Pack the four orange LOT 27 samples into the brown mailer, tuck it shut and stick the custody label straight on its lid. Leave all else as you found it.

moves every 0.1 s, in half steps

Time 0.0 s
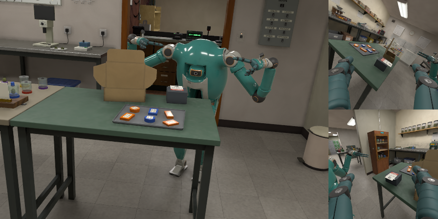C519 R487561754567506426426500433126t500425646i512574647m488574647e451621837 L625576690407506464464458584126t500575645i512426647m488426647e680637748

hold
R500494500 L500494500
R500482502e499478506 L500482502e507480505
R501464504498500500500e501460512 L500464502498500500500e508462510
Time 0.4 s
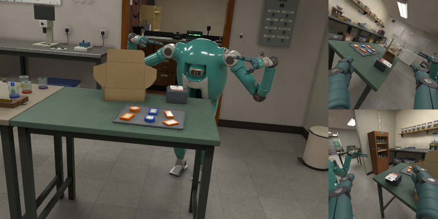C519 R487558754567506426426500433126t500425646i512574647m488574647e451619837 L625573690407506464465459584126t500575645i512426647m488426647e681636748

R503450503e501448512 L500450502e508450510
R502444502498500500500e497440507 L502442502498500500500e511444504
R500444502e497444507 L502446502e509446504
R500452502e501450506 L500454502e504452507
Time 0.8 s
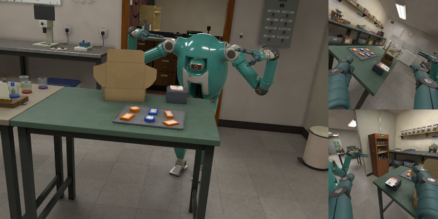C519 R487546755567505426426499433126t500425646i512574647m488574647e451607839 L625561691407505464465460584126t500575645i512426647m488426647e683624749

R500460502e506454507 L500458502e500456510
R500460502e508454508 L500458500e500456510
R500460500498500500500e508454508 L500458500498500500500e501454512
R500458500e508452508 L500460500e503454514
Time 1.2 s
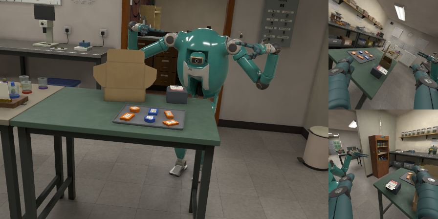C519 R488537755567505426426498433126t500425646i512574647m488574647e452597841 L625551691407505464465460585126t500575645i512426647m488426647e684614750

R500464498502500500500e508454508 L500466500502500500500e503454516
R499478496e513460511 L499478496504500499500e503458522
R496496493504500499500e513476513 L499496494504500499500e505472523
R496508493 L497508495504500499500
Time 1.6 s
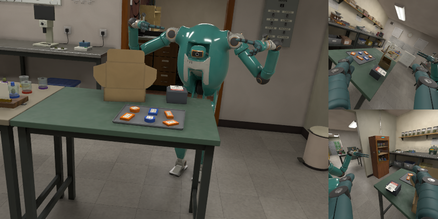C519 R487534754567506426426500432126t500425646i512574647m488574647e454589843 L625548690407506464465459584126t500575645i512426647m488426647e684605754

hold
L500498500
hold
hold
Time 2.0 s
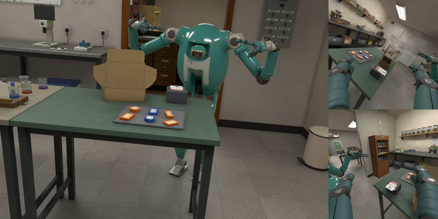C519 R487534754567506426426500433126t500425646i512574647m488574647e455590843 L625548690407506464465458584126t500575645i512426647m488426647e684605755

E489503
E464509
E434517
E414522
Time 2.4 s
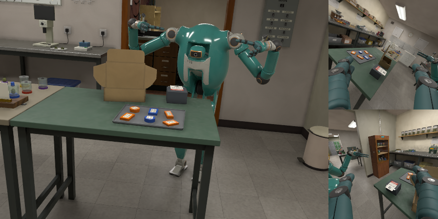C519 R487534754567506426426500433126t500425646i512574647m488574647e455589843 L625548690407506464465458584126t500575645i512426647m488426647e684605755

E414522
E436516
hold
hold
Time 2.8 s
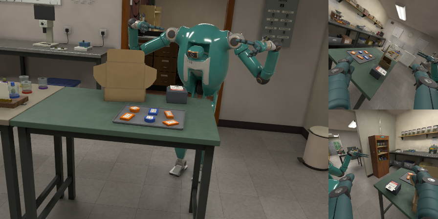C519 R487534754567506426426500433126t500425646i512574647m488574647e455589843 L625548690407506464465458584126t500575645i512426647m488426647e684605755

hold
hold
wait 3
L497500500499500498500
L486502501498504494500
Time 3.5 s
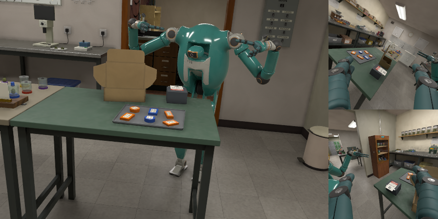C519 R487534754567506426426500433126t500425646i512574647m488574647e455589843 L625548690407507464465459584126t500575645i512426647m488426647e685605755

L468504502493512488500
L451510502491520482500
L437516503488528474500e506464455
L429524507484534467500e510454447
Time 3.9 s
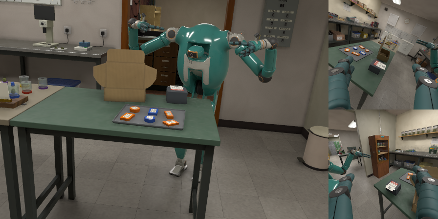C519 R487534754567506426426500433126t500425646i512574647m488574647e455589843 L613551691404520479474471592126t500575645i512426647m488426647e685601748

L429530512482536463500e509446443
L433540514479538460500e506442442
R501498502500500500500 L443544514478540459500e504436444
L455548514480538458500e504432449
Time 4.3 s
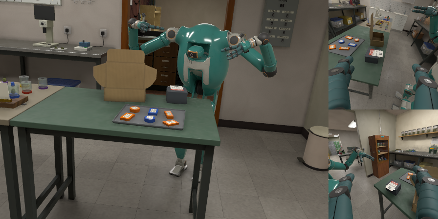C519 R487534754567506426426500433126t500425646i512574647m488574647e455589843 L599561695412547501496490599126t500575645i512426647m488426647e686588735

R500500500 L471550512483536458500e504432456
L487546510485532461500e505434464
L499544506489528466500e505442471
L505536504491522472500e504450479
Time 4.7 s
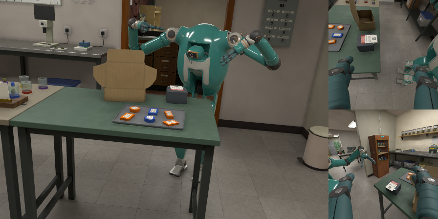C519 R487534754567506426426500433126t500425646i512574647m488574647e454589843 L597571697427568512515498599126t500575645i512426647m488426647e687575727

L508526501493516478500e501460484
L507516499495512484500e503468490
L504510499
hold
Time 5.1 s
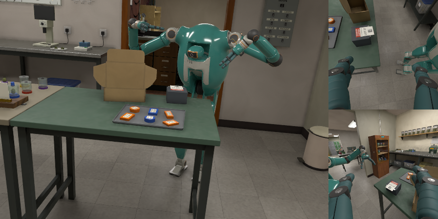C519 R487534754567506426426500433126t500425646i512574647m488574647e455589843 L599575697438576516524500597126t500575645i512426647m488426647e688568725

hold
L500500500
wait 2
R499500498498502501500
R495500494496504505500
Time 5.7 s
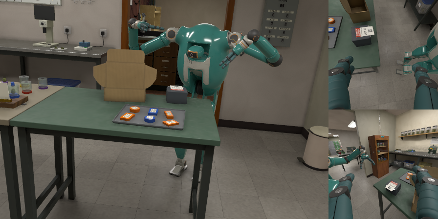C519 R487534754567506426426499433126t500425646i512574647m488574647e455589843 L599575697437576516524500597126t500575645i512426647m488426647e688568725

R492498486493506508500
R488498481490508510500
R484498477487512513500
R479496473483516518500e499498498
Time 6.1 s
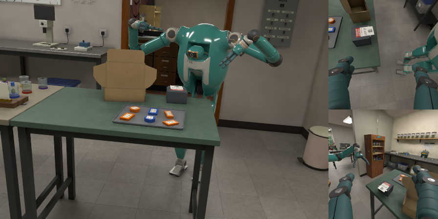C519 R484534749560505421421487439126t500425646i512574647m488574647e454589842 L599575697437576516524500597126t500575645i512426647m488426647e688568725

R475496468480518523500e497496500
R473494465475520527500e498496497
R469490463473522531500e498498494
R465486461473524536500e497498492
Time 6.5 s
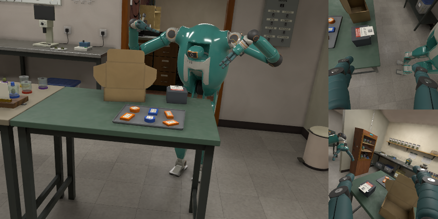C519 R477532741547501412419460456126t500425646i512574647m488574647e454589841 L599575697437576516524500597126t500575645i512426647m488426647e688568725

R462484461469526542500e498496491
R461482462467530546500e499498493
R459474466464532551500e498498491
R460470468463532557500e497498490
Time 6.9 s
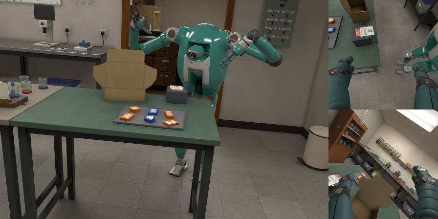C519 R468527733527492404434426487126t500425646i512574647m488574647e453588839 L599575697437576516524500597126t500575645i512426647m488426647e688568725

R462464474462534562500e497496490
R466456479463536567500e497494490
R472452484462538572500e497496487
R479448489460538576500e497496487
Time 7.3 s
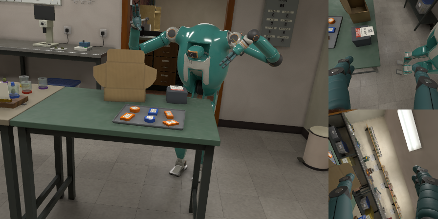C519 R461517729510474404481405524126t500425646i512574647m488574647e453587836 L599575697437576516524500597126t500575645i512426647m488426647e688568725

R489446496460540579500e497498487
R500440503460540582500
R513438507458540583500
R527438515457540584500
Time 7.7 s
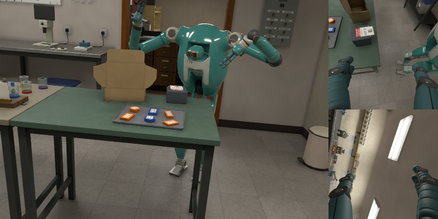C519 R462504730506450414547425547126t500425646i512574647m488574647e452586834 L599575697437576516524500597126t500575645i512426647m488426647e688568725

R540442519455540586500
R554448524452538585500
R568458526452536585500
R581470526452534585500
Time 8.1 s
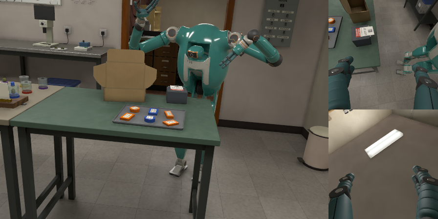C519 R475493735523431431590488542126t500425646i512574647m488574647e451584830 L599575697437576516524500597126t500575645i512426647m488426647e688568725

R589486527452530585500e493488485
R595502525453528587500e495490484
R599520520456526587500e495488484
R599536514456522587500e495486484
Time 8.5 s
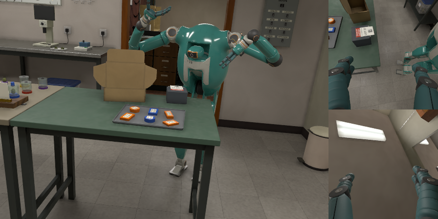C519 R497495741555436446581556516126t500425646i512574647m488574647e450582826 L599575697437576516524500597126t500575645i512426647m488426647e688568725

R593558506458520586500e496488485
R586572499461518586500e496488485
R574586494463516587500e496486485
R559594487465512585500e496486485
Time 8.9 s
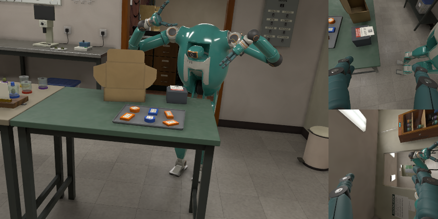C519 R513509741579461452539591489126t500425646i512574647m488574647e449580823 L599575697437576516524500597126t500575645i512426647m488426647e688568725

R544602481468510583500e496486485
R531606478473510582500e495486486
R515606473476510580500e495486486
R499602473479508577500e496486488
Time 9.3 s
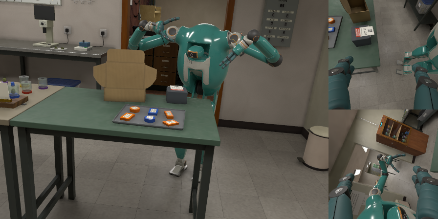C519 R520536735586507450473590466126t500425646i512574647m488574647e449578820 L599575697437576516524500597126t500575645i512426647m488426647e688568725

R484598472482506575500e497486490
R472592474486506569500e497486490
R464584473489506567500e495488491
R456576476491506563500e497488490
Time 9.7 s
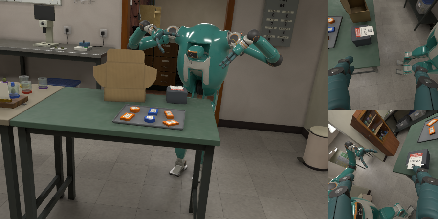C519 R513556729571543444432561460126t500425646i512574647m488574647e448576818 L599575697437576516524500597126t500575645i512426647m488426647e688568725

R450564478493504559500e495488491
R448556482496504554500e497490492
R449546484497506548500e498490491
R451538485499506544500e499490493
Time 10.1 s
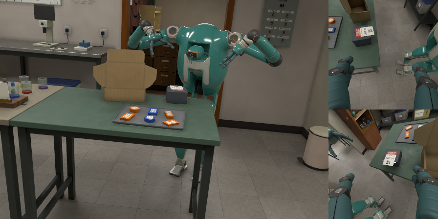C519 R502568725549564441413529461126t500425646i512574647m488574647e448573816 L599575697437576516524500597126t500575645i512426647m488426647e688568725

R451534490499504538500e499492493
R457524493500504533500e498494494
R462522494502504529500e498496494
R468512495501504524500e499494496
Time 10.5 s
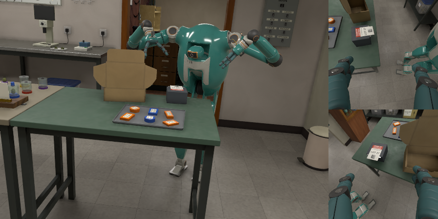C519 R493573724532573440408510463126t500425646i512574647m488574647e447572815 L599575697437576516524500597126t500575645i512426647m488426647e688568725

R475508497500502520500e500494497
R482508499501502514500e499498498
R489506499
R494502499
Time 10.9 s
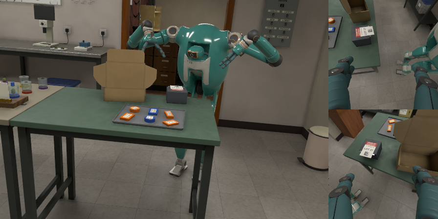C519 R488575723524576440407500464126t500425646i512574647m488574647e447572814 L599575697437576516524500597126t500575645i512426647m488426647e688568725

hold
R500500500501500502500
hold
hold
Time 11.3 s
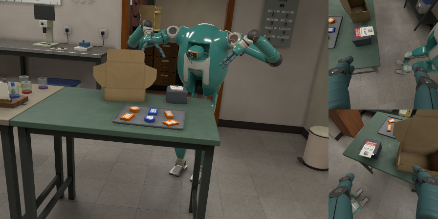C519 R488575723523577440407500464126t500425646i512574647m488574647e447571814 L599575697437576516524500597126t500575645i512426647m488426647e688568725

B503498499
B510494496
L499500498499500498500 B520488492
L495502497 B530481489
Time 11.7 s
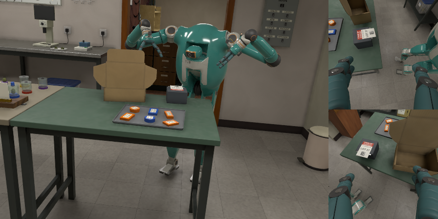C519 R482574722522577440406500466126t500425646i512574647m488574647e443571813 L592575693438577516526500597126t500575645i512426647m488426647e683568721

B539475485
B545470482
B550467480
B554465479
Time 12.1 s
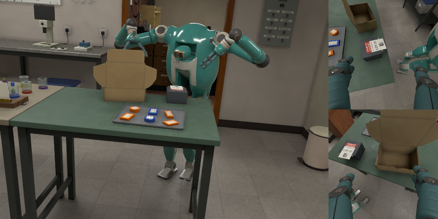C519 R457575714519577439404500471126t500425646i512574647m488574647e425571808 L565575680439577520531500595126t500575645i512426647m488426647e659568704

B556464479
B555464479
B553466479
B549468480
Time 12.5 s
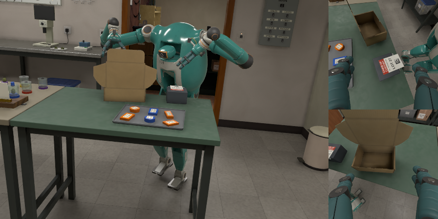C519 R426575707515577438403500477126t500425646i512574647m488574647e401571802 L532575666440577524537500593126t500575645i512426647m488426647e628568684

B543472483
B536477486
B528483489
B519488493
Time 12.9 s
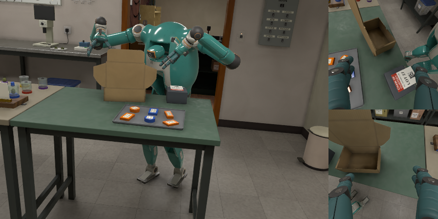C519 R408575703513577437402500481126t500425646i512574647m488574647e384571800 L512575658442577526541500591126t500575645i512426647m488426647e606568672

hold
hold
hold
hold
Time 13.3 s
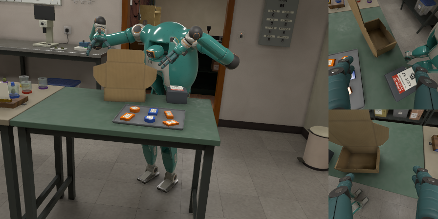C519 R408574704512577437402500481126t500425646i512574647m488574647e382571800 L512575658441577526541500591126t500575645i512426647m488426647e604568671

hold
hold
hold
hold
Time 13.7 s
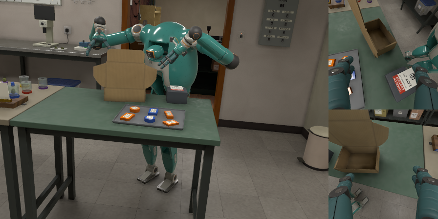C519 R407575703512577437402500481126t500425646i512574647m488574647e382571800 L511575658441577526541500591126t500575645i512426647m488426647e604568670

Rt500507500i500494500m500494500 L494508489499498499500t500493500i500507500m500507500
Rt500512500i500488500m500488500 L483520474498494496500t500488500i500512500m500512500
Rt500511500i500489500m500489500 L471534452498488493500t500489500i500511500m500511500
Rt500509499i500490499m500490499 L463548434497486489500t500491500i500511500m500511500
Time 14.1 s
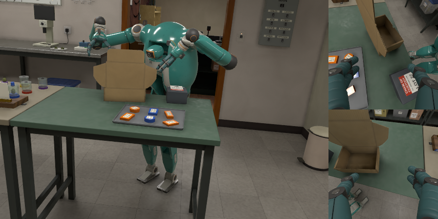C519 R407575703512577437402500481108t500437646i512562647m488562647e382571800 L507580650443579522535500594108t500563646i512438647m488438647e601569669

Rt500507500i500489500m500489500 L457556423495484487500t500493500i500511500m500511500
Rt500506500i500489500m500489500 L452558419492482488500t500494500i500511500m500511500
Rt500506500i500490500m500490500 L447560422492476488500t500494500i500511500m500511500
Rt500506500i500496500m500496500 L440562429494472486500t500494500i500511500m500511500
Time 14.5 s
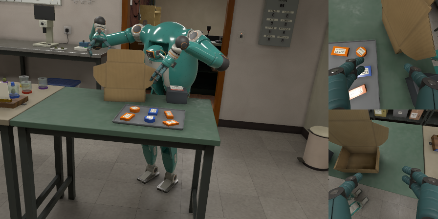C519 R407575703512577437402500481087t500445646i512549647m488549647e382571800 L496593633449585511521500598087t500555646i512451647m488451647e588570663

Rt500507500i500497500m500497500 L433564437494468486500t500493500i500510500m500510500
Rt500499500i500497500m500497500 L426562441492466488500t500492500i500504500m500504500
Rt500506501i500490500m500490500 L422562446492464488500t500491500i500504500m500504500
Rt500503500i500499500m500499500 L421562450494462486500t500491500
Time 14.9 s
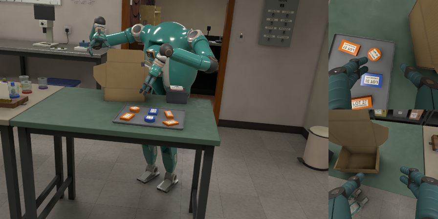C519 R407575703512577437402500481077t500450646i512544647m488544647e382571800 L481607621457590496497503600070t500546646i512459647m488459647e572573659

Rt500507500i500497500m500497500 L428556454495466487500t500498499i500505499m500505499e409514496
Rt500501499i500504500m500504500 L443548459495472490500i500501500m500501500
L462534471495482493500t500497500i500503500m500503500
L478518483496490496500t500488499i500508499m500508499
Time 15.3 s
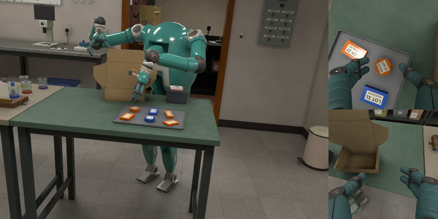C519 R407575703512577437402500481077t500452646i512546647m488546647e382571800 L470616613465593487480507598063t500542646i512462647m488462647e555575659

L491508492t500497500i500501500m500501500
Li500497500m500497500
hold
hold
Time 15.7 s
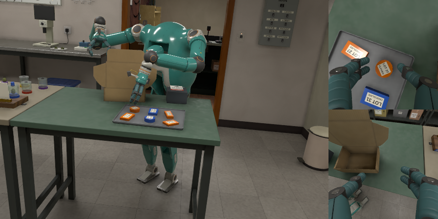C519 R407575703512577437402500481078t500452645i512547647m488547647e382571800 L470617612466593485479508598062t500540645i512461646m488461646e553575659

L504518501i500498500m500498500
L507540501
L508554500501498501500
L508554500
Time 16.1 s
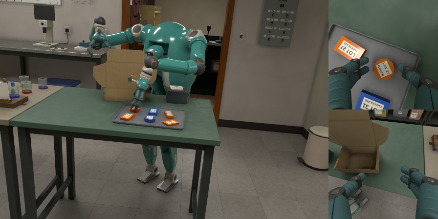C519 R407575703512577437402500481078t500452645i512547647m488547647e382571800 L471625612465593486479507597063t500541645i512460646m488460646e555578660

R500500500 L506542500500500500500
L503524500
L501510499
hold
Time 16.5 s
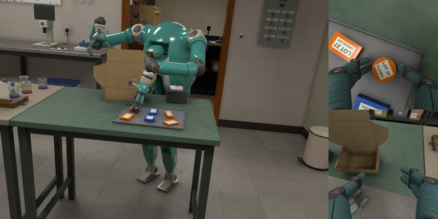C519 R407575704512577437402500481078t500452645i512547647m488547647e382571800 L471628612465592486479507598063t500541645i512460646m488460646e555580661

hold
hold
L500504500t500496500i500504500m500504500
L500502500t500488500i500512500m500512500
L501500499i500512500
